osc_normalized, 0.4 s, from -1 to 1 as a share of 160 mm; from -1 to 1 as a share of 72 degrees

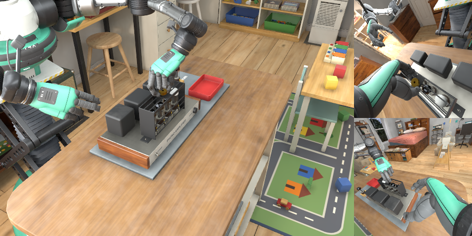R 489 -94 261, -21 68 -70, 96 30 0, 69, tips 15 5 124, 24 89 126, 6 89 125, -10 40 66, -22 39 59. L 551 167 189, 0 0 -100, 37 93 0, 28, tips 15 -25 124, 24 -67 126, 6 -68 125, -10 -40 66, -21 -39 60. Base. Camera 1110 -512 738, -48 64 -60, 81 59 0

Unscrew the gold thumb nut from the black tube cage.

[0.000, 0.000, 0.000, 0.000, 0.000, 0.000, -0.44, 0.000, 0.000, 0.000, 0.000, 0.000, 0.000, 0.000, 0.000, 0.000, 0.000, 0.000, 0.000, 0.000, 0.000, 0.000, 0.004, 0.001, -0.002, 0.000, 0.000, 0.018, 0.63, 0.001, 0.006, 0.000, 0.000, 0.044, -0.001, 0.000, 0.037, 0.000, 0.000, 0.000, 0.000, 0.000, 0.000, 0.000, 0.000, 0.000, 0.000]
